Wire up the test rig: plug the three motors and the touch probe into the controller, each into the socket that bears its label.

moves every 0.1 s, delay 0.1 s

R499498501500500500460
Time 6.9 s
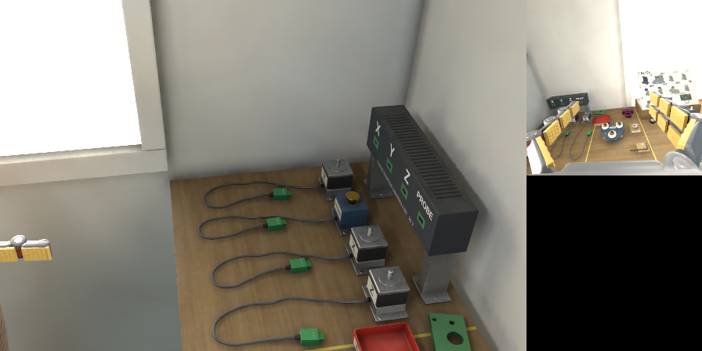C538 R452605332598507516516506401132e379496333

R501498503499497500460
R503498507498493501460
R507498512495487503500
R511498516493482505500
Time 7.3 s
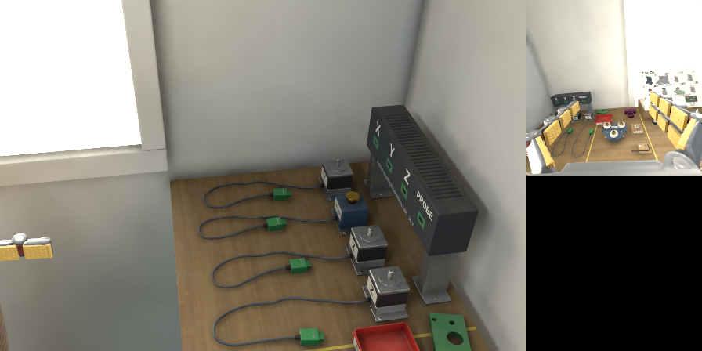C538 R454604335596509525525504403132e380495334

R514498520490476506500
R517498523488472507500
R519497525485470507500
R520497526483469507500
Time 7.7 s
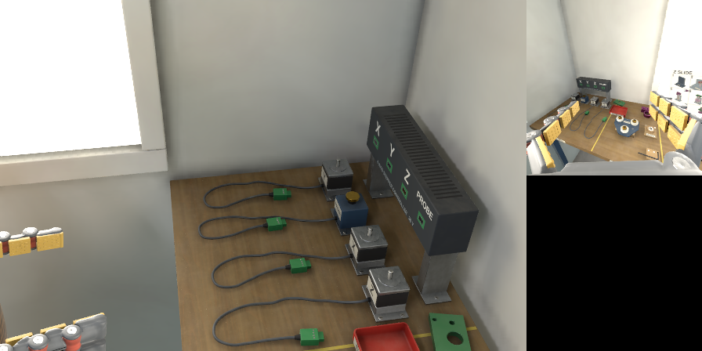C538 R462604343580525555558493419130e385491339

R519497527481468506460
R519497527479469505460
R520497527478470504460
R520496526477470502460
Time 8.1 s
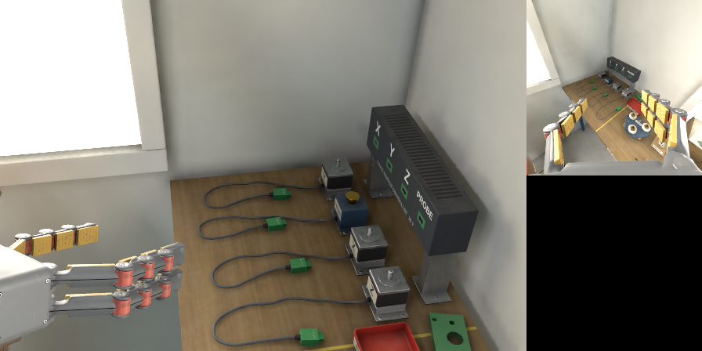C538 R471603354547549573588481456099e392486347

R520497525476470500460
R520497524475471499460
R521497524474472497464
R521496524474473494500
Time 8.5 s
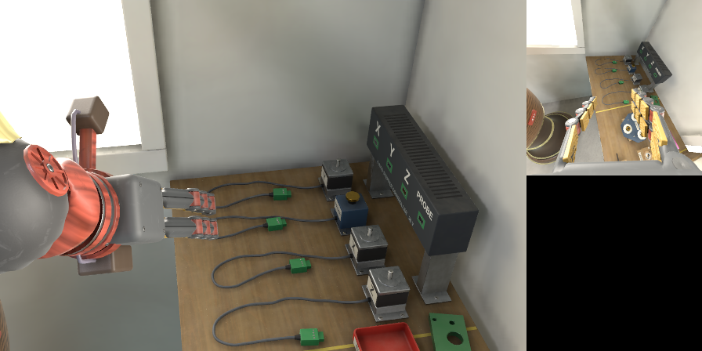C538 R480603364517574565597474504062e398484357

R521496525475473492500
R522496524475473491500
R523496523476473489500
R523496523477473487500
